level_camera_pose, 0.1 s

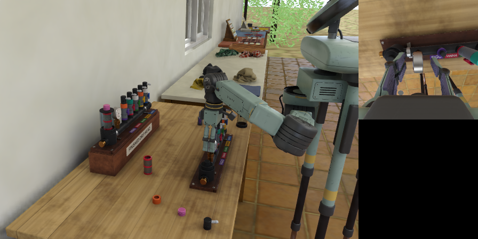R 136 533 1108, 0 100 0, 36 0 93, 61. Base. Camera 1459, 1 36 93, 100 -2 0
R534633527500600500536500593061 B500500500

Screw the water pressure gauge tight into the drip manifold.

R534633527500600500535500593061
